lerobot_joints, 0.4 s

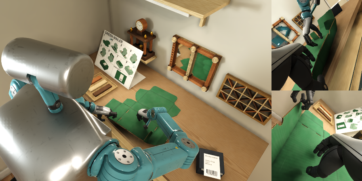R joints 60 24 -90 78 78 -37 -26, 445 -20 32, 0 0 -100, 26 97 0, 43, tips 15 18 124, 21 75 126, 4 76 125. L joints -17 33 -19 122 35 -40 -17, 320 147 43, 19 -17 -97, -72 65 -26, 29, tips 16 -16 107, 16 -78 107, 6 -43 74. Torso joints 443. Base. Camera -79 -398 1000, 53 44 -73, 64 -77 0
{"right_j1.pos": 59.8, "right_j2.pos": 23.6, "right_j3.pos": -90.2, "right_j4.pos": 78.2, "right_j5.pos": 78.5, "right_j6.pos": -36.5, "right_j7.pos": -25.7, "right_grip.pos": 44, "right_thumb_x.pos": 15.2, "right_thumb_y.pos": 18.2, "right_thumb_z.pos": 124.3, "right_index_x.pos": 21.3, "right_index_y.pos": 75.4, "right_index_z.pos": 125.6, "right_middle_x.pos": 4.1, "right_middle_y.pos": 76.3, "right_middle_z.pos": 125.2, "left_j1.pos": -16.9, "left_j2.pos": 32.8, "left_j3.pos": -19.4, "left_j4.pos": 121.6, "left_j5.pos": 35.3, "left_j6.pos": -39.6, "left_j7.pos": -16.9, "left_grip.pos": 30, "left_thumb_x.pos": 16.2, "left_thumb_y.pos": -16.3, "left_thumb_z.pos": 107.1, "left_index_x.pos": 15.9, "left_index_y.pos": -77.9, "left_index_z.pos": 107.5, "left_middle_x.pos": 6.0, "left_middle_y.pos": -43.3, "left_middle_z.pos": 74.5, "t1.pos": 443.0, "forward.pos": 0.0, "left.pos": 0.0, "turn_left.pos": 0.0}

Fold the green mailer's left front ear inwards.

{"right_j1.pos": 56.7, "right_j2.pos": 20.8, "right_j3.pos": -89.8, "right_j4.pos": 71.3, "right_j5.pos": 81.1, "right_j6.pos": -34.3, "right_j7.pos": -32.1, "right_grip.pos": 45, "right_thumb_x.pos": 15.3, "right_thumb_y.pos": 17.9, "right_thumb_z.pos": 124.4, "right_index_x.pos": 21.2, "right_index_y.pos": 75.7, "right_index_z.pos": 125.6, "right_middle_x.pos": 4.1, "right_middle_y.pos": 76.5, "right_middle_z.pos": 125.3, "left_j1.pos": -4.0, "left_j2.pos": 37.5, "left_j3.pos": -26.3, "left_j4.pos": 112.8, "left_j5.pos": 49.5, "left_j6.pos": -39.0, "left_j7.pos": -25.5, "left_grip.pos": 31, "left_thumb_x.pos": 15.8, "left_thumb_y.pos": -15.5, "left_thumb_z.pos": 106.8, "left_index_x.pos": 15.8, "left_index_y.pos": -77.9, "left_index_z.pos": 107.4, "left_middle_x.pos": 6.0, "left_middle_y.pos": -43.4, "left_middle_z.pos": 75.0, "t1.pos": 442.5, "forward.pos": 0.0, "left.pos": 0.0, "turn_left.pos": 0.0}
